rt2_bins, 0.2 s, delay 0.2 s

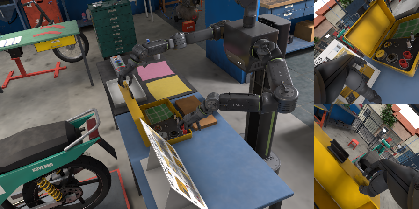R 766 -91 262, 14 2 -99, 97 18 14, 25, tips 12 21 104, 20 58 105, 5 58 105, -8 34 55, -18 33 50. L 552 287 146, 8 -4 -100, -91 39 -9, 81, tips 12 11 103, 20 -89 104, 6 -89 105, -8 -34 55, -18 -33 50. Base. Camera 919 1195 993, -19 -80 -57, -94 31 -12

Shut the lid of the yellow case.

0 128 128 128 128 128 128 176 128 128 128 128 128 128 128 128 128 128 128 128 128 128 128 128 128 128 128 128 128 0 128 128 128 128 128 128 128 128 128 128 128 128 128 128 128 128 128 128
